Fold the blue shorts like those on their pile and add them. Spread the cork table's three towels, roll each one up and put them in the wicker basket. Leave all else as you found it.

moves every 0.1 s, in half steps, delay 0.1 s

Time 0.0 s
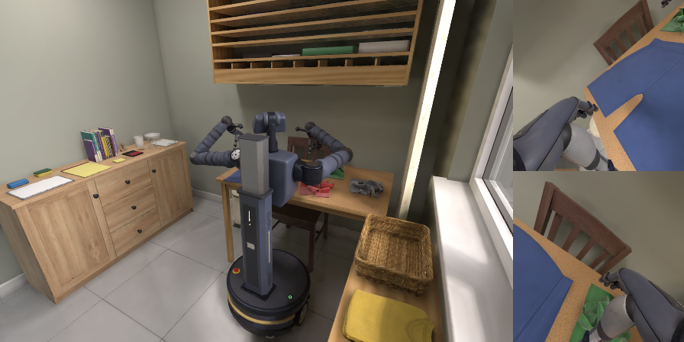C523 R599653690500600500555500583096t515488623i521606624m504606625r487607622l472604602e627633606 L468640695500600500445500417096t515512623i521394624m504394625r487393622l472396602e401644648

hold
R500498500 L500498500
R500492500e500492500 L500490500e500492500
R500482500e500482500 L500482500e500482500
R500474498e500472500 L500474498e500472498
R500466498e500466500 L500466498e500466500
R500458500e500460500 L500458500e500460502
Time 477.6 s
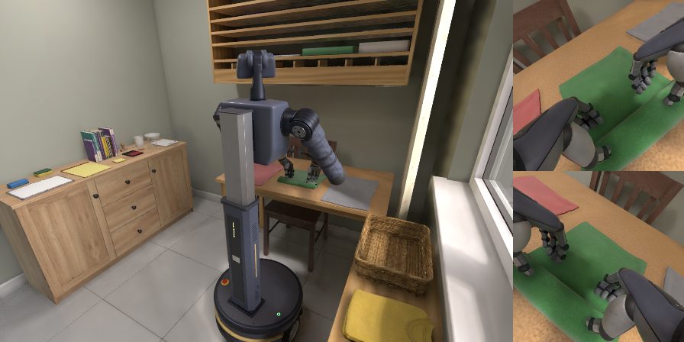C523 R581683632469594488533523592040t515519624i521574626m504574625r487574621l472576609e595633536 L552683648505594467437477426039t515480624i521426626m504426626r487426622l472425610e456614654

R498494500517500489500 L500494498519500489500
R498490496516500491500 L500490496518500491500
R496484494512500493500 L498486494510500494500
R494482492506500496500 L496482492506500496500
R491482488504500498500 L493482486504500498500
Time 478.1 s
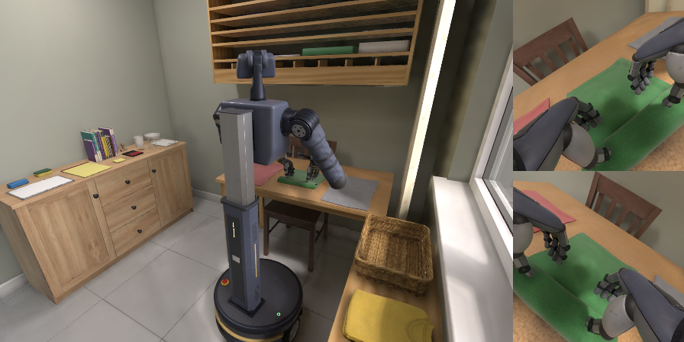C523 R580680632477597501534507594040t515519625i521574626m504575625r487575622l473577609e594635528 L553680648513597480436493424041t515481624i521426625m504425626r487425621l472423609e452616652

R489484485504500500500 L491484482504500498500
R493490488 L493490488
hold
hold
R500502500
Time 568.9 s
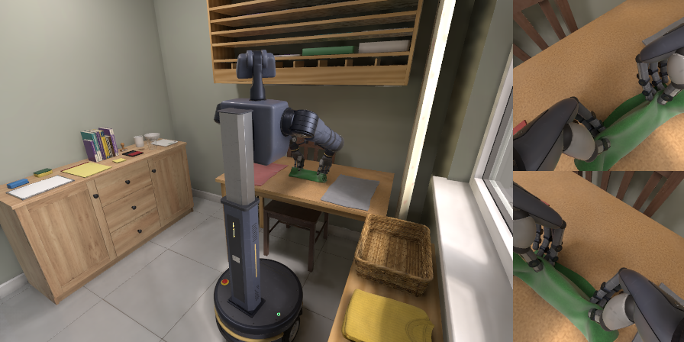C523 R602680652456583466528549583006t515533625i522553626m504555625r487547622l472549610e601603574 L574680670492583444442451435008t517470625i521447626m504448626r487452621l472451610e492601654

hold
hold
R502504504506500494500t501514496i499493497m500498499r500501500l500501500 L498504506508500498500t499485496i500508497m501503498r500499500l500498500
R504506506514500491500t500504498i499503499m500506500r499511501l498508501 L500506508516500493500t498494498i500497500m500494500r500491501l499493501
R504506506519500489500t500492499i499514500m500512500r499520501l498520501 L502506508521500489500t498506499i500486501m500487500r500482501l498481501e479494515
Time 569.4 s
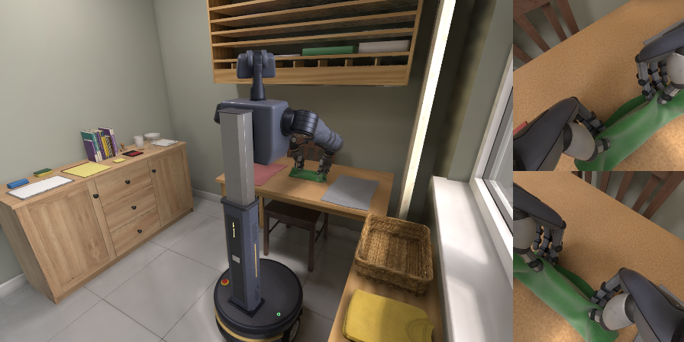C523 R603680653458585468529546584007t515533625i522554626m504556625r487548622l472550610e601604573 L575680671494585448441455433008t517470625i521447626m504447626r487451622l472450610e492601655

R502504506523500487500t500486499i499516500m500515500r500524500l500522500 L502504506523500487500t498511499i500480499m500484499r499476500l500478500
R502502506525500485500t499485500i500516499m500515500l502517499e530508458 L502502506523498487500t498513500i500483498m500487499r500482500
R500502506525500487500t499491500i500510499m500508500r501509499 L504502504523500487500i500490498m500489499r501491499
R500500506523500487500t500497500i500504499l501505499 L504500504521500487500t499502500i500497500m500494500r501497499l501494499
R500498502519500489500i500501500 L502498502519500487500l501496499
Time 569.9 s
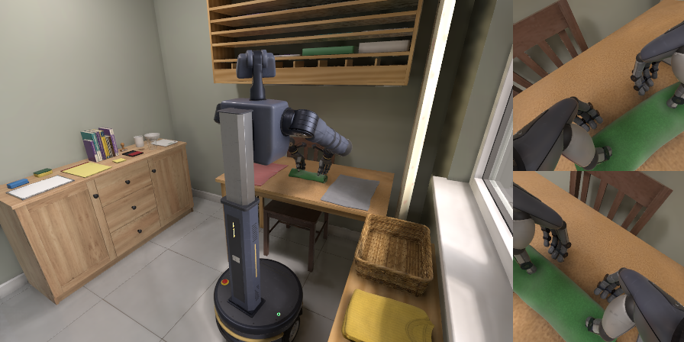C523 R604681655469594488533523592041t515519624i521574625m504575625r487574622l472575610e608606563 L576681673505594467437477426041t515482625i521425625m504427625r487426622l472427610e485599658

R500492502518500491500t500501500 L500492500519500489500i500501500r500499500
R498484502516500491500 L502484498516500491500t500499500
R496478498512500493500 L500478496510500494500
R494478490508500498500 L496478492506500496500
R489478485504500498500 L491478486506500498500
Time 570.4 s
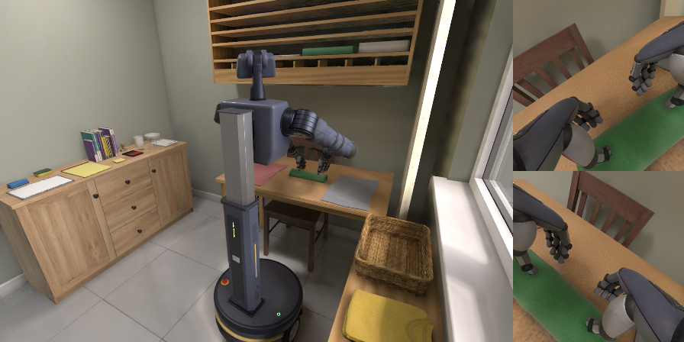C523 R604678656477597501534507594040t515519624i521575625m504575625r487575622l472577609e612607556 L577678673513597480436493424040t515481624i521426625m504425625r487425621l473423609e480599660

R489482481504500498500 L489480481
R491488486 L493488484502500498500
hold
hold
hold
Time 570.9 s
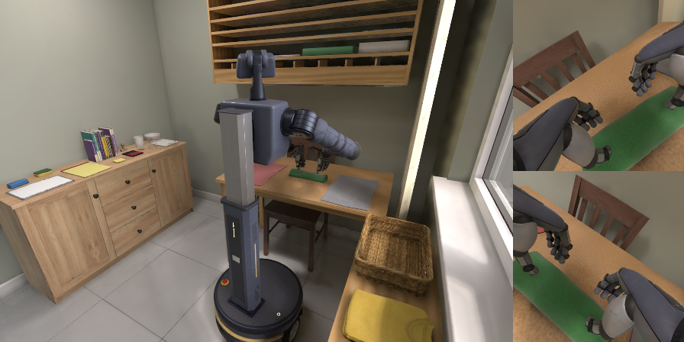C523 R602675653478597504534504594040t515519624i521575625m504575625r487575622l472577609e615607550 L575675670514597483436496423040t515481624i521426625m504425625r487425621l473423609e476599661

R500488500t500491500i500508500m500508500r500509500l500507500e508488502 L500488498t500509500i500492500m500492500r500492500l500493500e502486506
R498476498t500483500i500517500m500517500r500515500l500515499 L498476496t500517500i500483500m500483500r500485501l500486500
R498472494502502496500t500482500i500518500m500518500r500516500l500516498 L498472496504502500500t500518500i500482500m500482500r500484501l500485498
R494478492504504494500t500488500r500512500 L496476494508504500500r500488500
R489480489504504492500l500504499 L490480491510504499500l500495498
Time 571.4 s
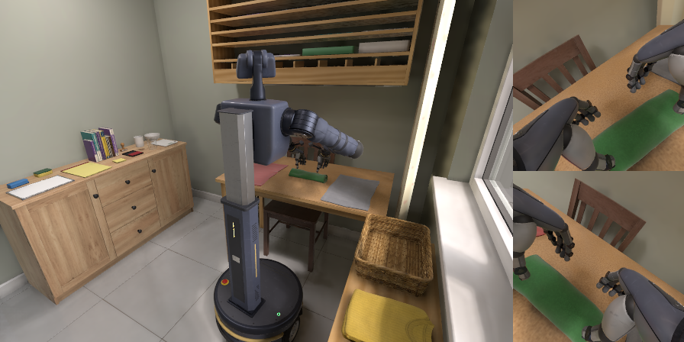C523 R602670652480598505535503594074t515503624i521592626m504592625r487591622l472593608e617605550 L575670670514598484435498424074t515497625i521408625m504408625r487409623l473409608e475596662

R485482483504502492500 L483484483508504500500r500497499
R475484471504502492500 L475484473508504500500t500501500
R466486462504504492500 L464486470510504497500
R460486456506504492500 L458486462510504497500
R458488452506502492500 L454488458510504499500e460498504
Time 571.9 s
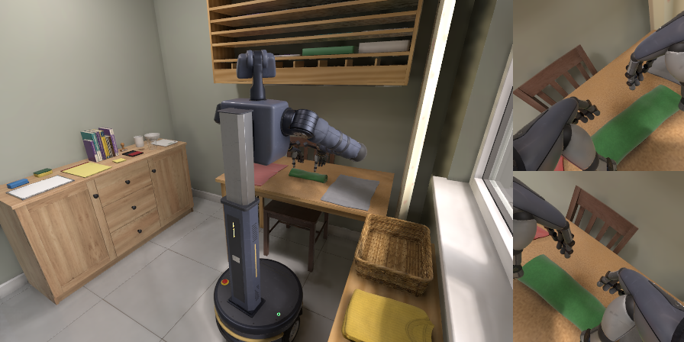C523 R596666645488599509538496592080t515499624i521594625m504594625r487595622l472594607e619606543 L568666664515599493432505427080t515501625i521406625m504406625r487405621l472404607e468596663

R455492450504502492500 L452492458508504500500
R455494448504504492500e501510472 L452494458508504500500
R455496450504504492500e499512474 L454496460508506500500
R458498454504502492500 L456498462510506499500
R460502456504502492500 L456502462510504499500
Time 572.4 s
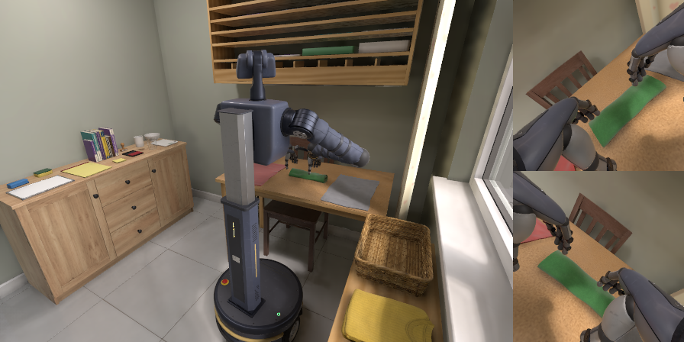C523 R584664632496599514540489591080t515499624i521594625m504594625r487595622l472594607e619610534 L555663653516599501429512430080t515501625i521406625m504406625r487405621l472404607e457597663

R462504456504502492500 L458504462508504500500
R460504454504502492500 L458504462508504500500e474508493
R460504454504504492500 L458504462510504497500e474508493
R460506454504504492500 L458506460510504497500e473514489
R460508454504502492500 L456508460508504500500e473516487
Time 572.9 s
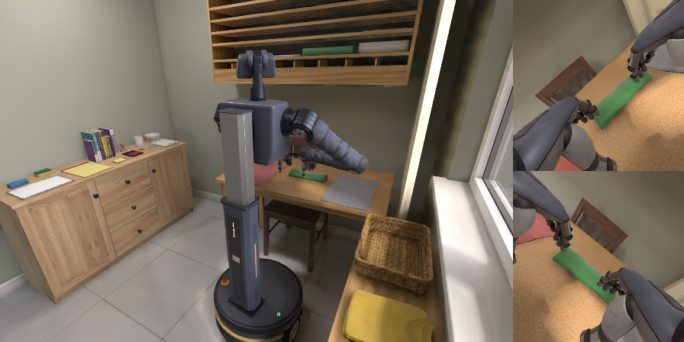C523 R574664620505598518542482589080t515499624i521594625m504594625r487595622l472594607e615616528 L544664643518598510427520434080t515501625i521406625m504406625r487405621l472404607e449600661

R460508454504502492500 L456508460508504500500e475514487
R458510454504504492500 L456512460510504499500e475516487
R458512452504504492500 L456512460510504497500e475518485
R456514452504502492500 L454514460510504499500
R455516450503502490500e471528485 L454516458510504499500
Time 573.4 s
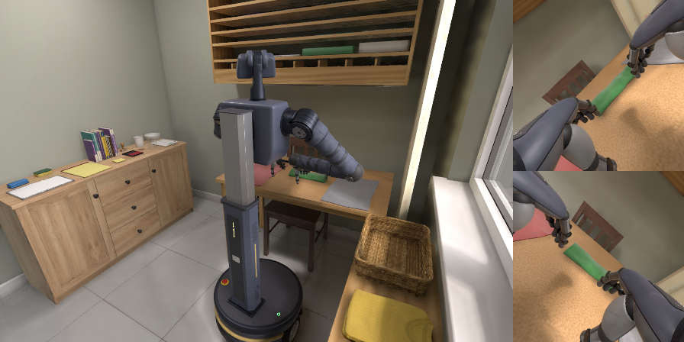C523 R563667607513597522543475587080t515499624i521594625m504594625r487595622l472594607e610623523 L532667632520596517425527439080t515501625i521406625m504406625r487405621l472404607e442604658

R457518450503504490500e469526486 L454518456508504500500
R457520450506504492500e467528484 L454520458508504500500
R460520454504502492500 L456520460508504498500
R475512471502502496500 L473512475
R492504490 L490504493502502500500
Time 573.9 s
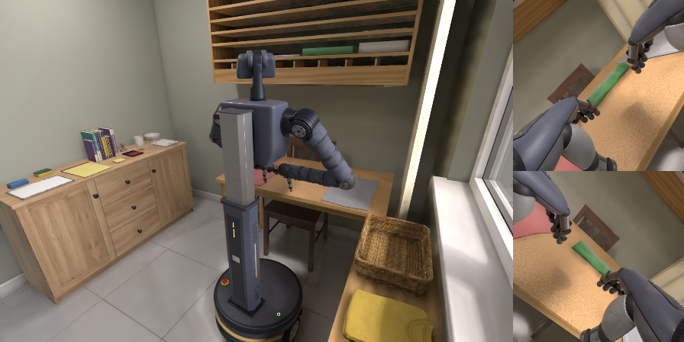C523 R552671594521594525542468585080t515499624i521594625m504594625r487595622l472594607e601631519 L519672622522594524423532444080t515501625i521406625m504406625r487405621l472404607e435610652

R500502500 L500502500
hold
hold
hold
B500500502
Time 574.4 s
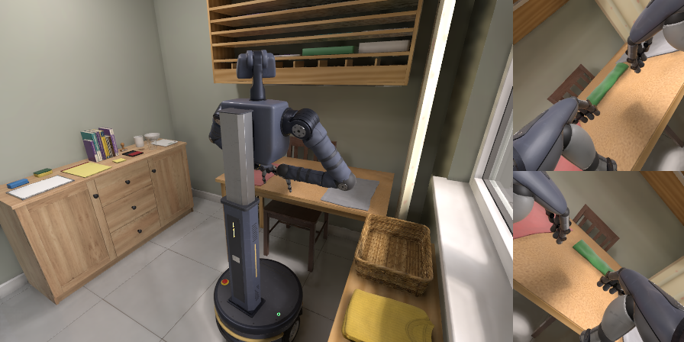C523 R551672594521594525543468584080t515499624i521594625m504594625r487595622l472594607e600632518 L519672621522594525423532445080t515501625i521406625m504406625r487405621l472404607e435611651

B499500506
B498500514
B498500522
B497500529
L498500500 B496500536
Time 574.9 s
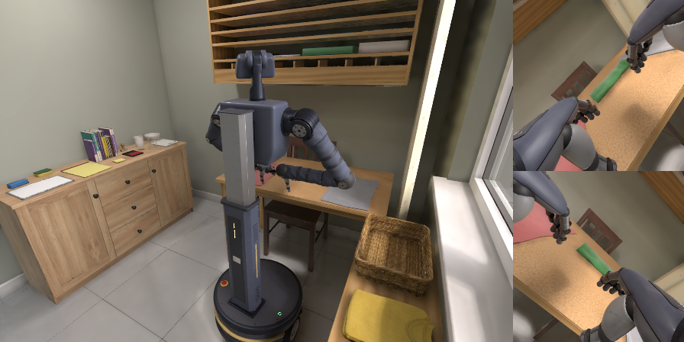C523 R548672596520594526539468586080t515499624i521594625m504594625r487595622l472594607e600632522 L515672622521594526426532441080t515501625i521406625m504406625r487405621l472404607e430611649

B496500543
B495500549
R498500500 B494500554
B494500560
B494499565
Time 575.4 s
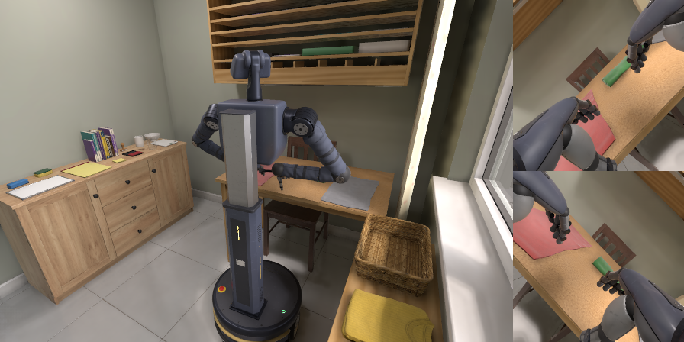C523 R536672602515594529523468592080t515499624i521594625m504594625r487595622l472594607e600632537 L498672622516594529438532429080t515501625i521406625m504406625r487405621l472404607e411611634

R500500500500498500500 L498500500 B493499569
B492499573
B492499576
L500498498500498500500 B492499579
B492499581
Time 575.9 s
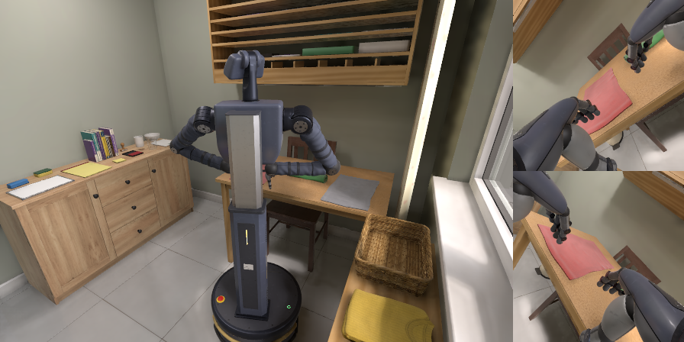C523 R515672607506594532496468595080t515499624i521594625m504594625r487595622l472594607e596632562 L473672616507594532459532415080t515501625i521406625m504406625r487405621l472404607e387610605

B492499583
B491499583
L500500500 B491499583
B492499583
B492499582
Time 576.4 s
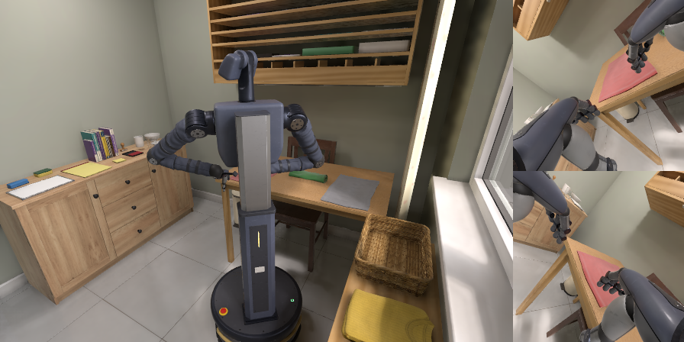C523 R491672606496594532467468589080t515499624i521594625m504594625r487595622l472594607e581632588 L448672601497594533489532406080t515501625i521406625m504406625r487405621l472404607e370611564

B492499580
R500500500 B492499577
B493499574
B493499570
B493499566
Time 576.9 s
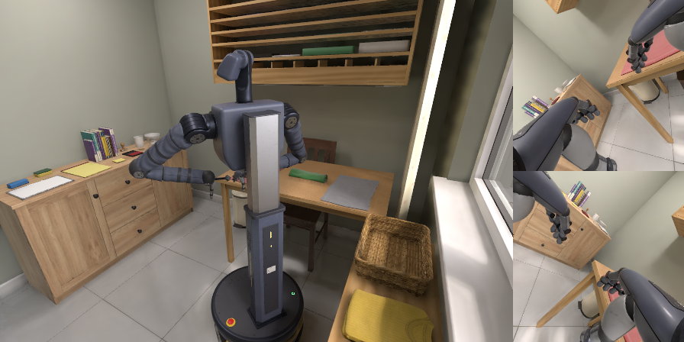C523 R469672598486594530442468575080t515499624i521594625m504594625r487595622l472594607e561632608 L430672581487594531517532407080t515501625i521406625m504406625r487405621l472404607e366611522

B494499561
B495499556
L500500502 B495499550
B495499544
B496499537
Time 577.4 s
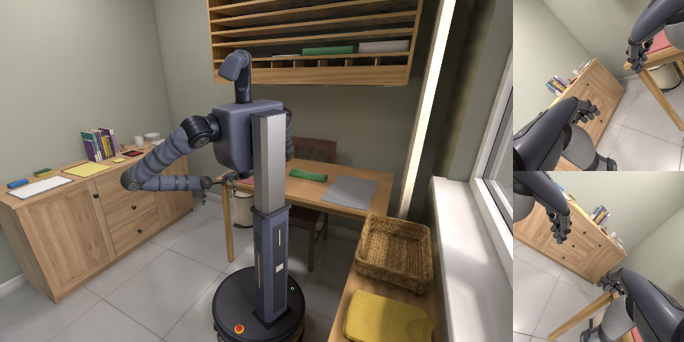C523 R456672588480594526427468561080t515499624i521594625m504594625r487595622l472594607e542632618 L421672563481594527536532413080t515501625i521406625m504406625r487405621l472404607e372611491

B497499531
B498499524
R500500502 L500500502500502500500 B499499517
R502500502500502500500 B500499509
B502499503
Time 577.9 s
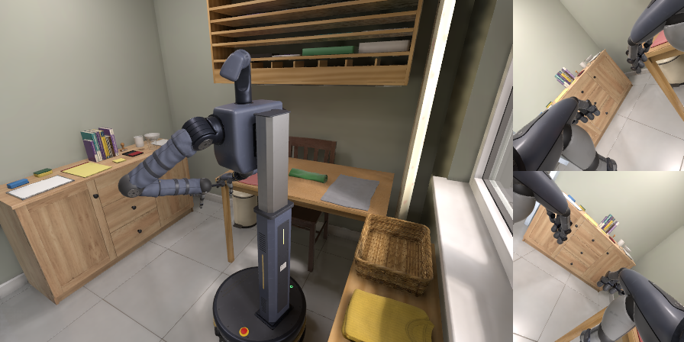C523 R451672583478594524422468554080t515499624i521594625m504594625r487595622l472594607e533632621 L419672555479594525544532416080t515501625i521406625m504406625r487405621l472404607e377611476

B510499501
B523499501
L498502504 B535500505
B545500509
R494502504 B554500508
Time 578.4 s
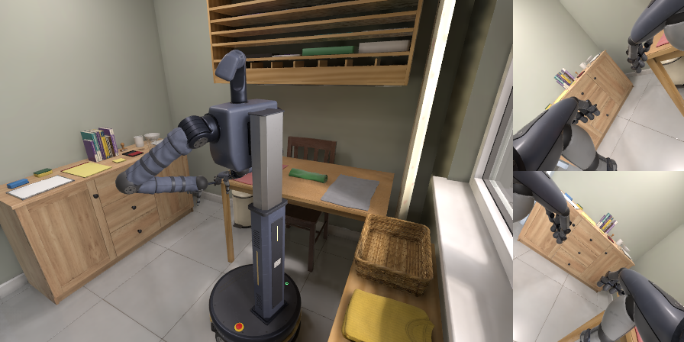C523 R444672592478594525423468555080t515499624i521594625m504594625r487595622l472594607e527632627 L411672564479594526543533416080t515501625i521406625m504406625r487405621l472404607e370611483

B560501507
B563501507
B564501505
B562501504
B558501504
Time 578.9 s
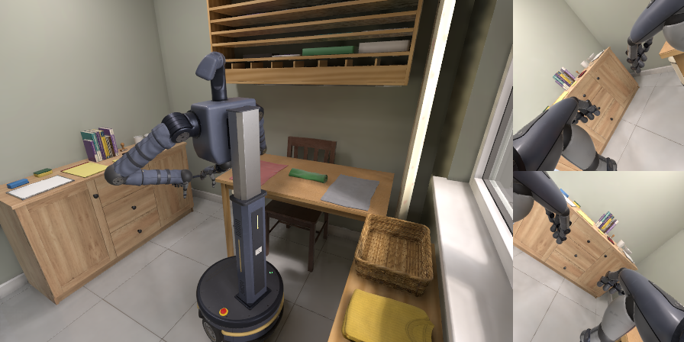C523 R419672615478594524423468555080t515499624i521594625m504594625r487595622l472594607e504632650 L387672587479594525544532416080t515501625i521406625m504406625r487405621l472404607e348611505

B551501503
B543501503
B532501502
B520501501
B507501498
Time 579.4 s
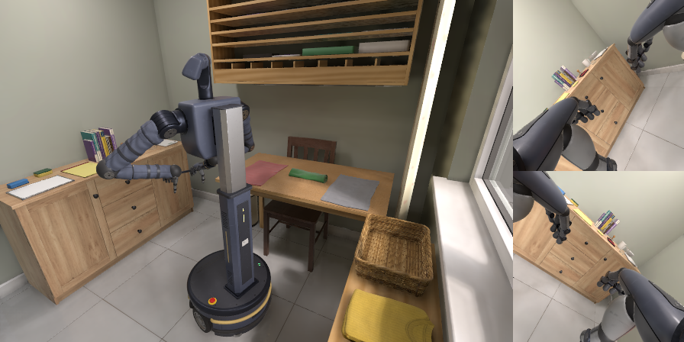C523 R401672631478595524422468554080t515499624i521594625m504594625r487595622l472594607e484632668 L370672603479595525544532416080t515501625i521406625m504406625r487405621l472404607e330611522

B500501493
B499501486
B500501477
L498502504 B500501469
B500501462
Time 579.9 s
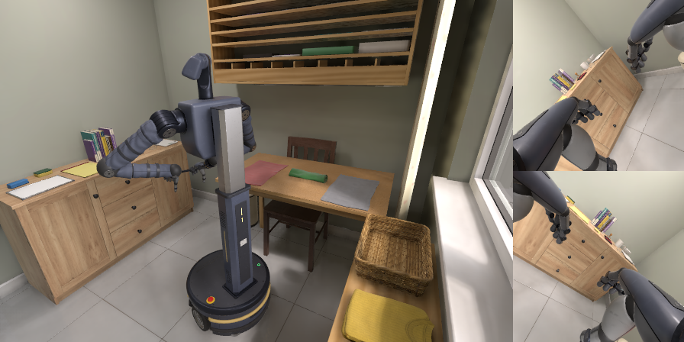C523 R404672633479594525425468557080t515499624i521594625m504594625r487595622l472594607e486632668 L371672606480594526540532415080t515501625i521406625m504406625r487405621l472404607e327611527

R502500500 B500501455
L502498500 B500501448
B500501443
L500500502 B500501437
R500500502 B500501432
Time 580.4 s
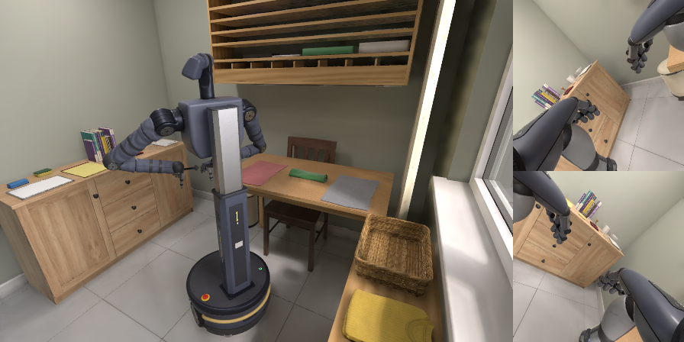C523 R417672640484594529437468570080t515499624i521594625m504594625r487595622l472594607e503632660 L380672620485594530524532408080t515501625i521406625m504406625r487405621l472404607e322611549

B500501428
B500501424
B500501421
B500501419
B500501418
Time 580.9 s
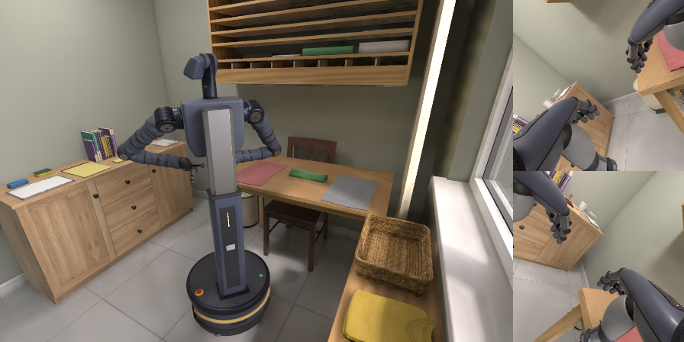C523 R439672646493594532459468585080t515499624i521594625m504594625r487595622l472594607e527632641 L397672637494594532497532405080t515501625i521406625m504406625r487405621l472404607e322611585

B500501417
B500501418
B501501419
B501501421
B500501424
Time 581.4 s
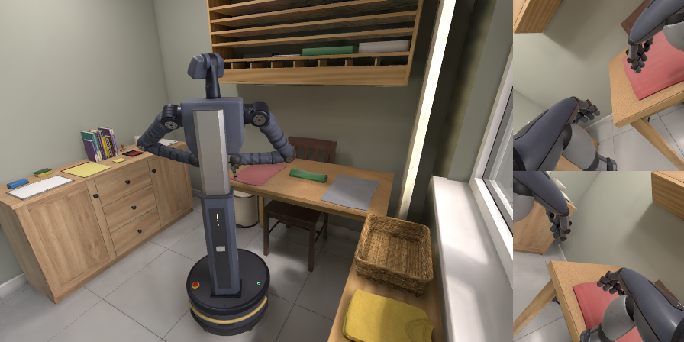C523 R463672645503594533487468594080t515499624i521594625m504594625r487595622l472594607e545632613 L421672649504594533468532411080t515501625i521406625m504406625r487405621l472404607e333611622

B500501428
B501501433
B501501438
R500500500 B501501443
B501501450
